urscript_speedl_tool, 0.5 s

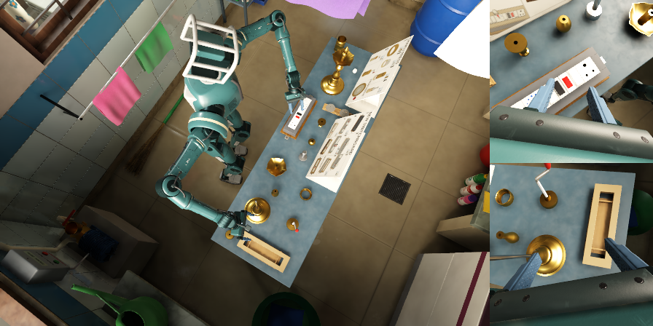R -69 1494 143, 51 86 -8, -15 0 -99, 110. L 207 1563 826, 14 84 -52, -97 1 -25, 56. Base. Camera 2437, -6 95 31, 100 6 0

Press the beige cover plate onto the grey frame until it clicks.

speedl(in_tool([0.079, 0.166, 0.154, -0.29, 0.00, 0.50]), a=5) # right
rq_move(1) # right
speedl(in_tool([0.000, 0.000, 0.000, 0.00, 0.00, 0.00]), a=5) # left
rq_move(125) # left
set_base([0.000, 0.000, 0.000])
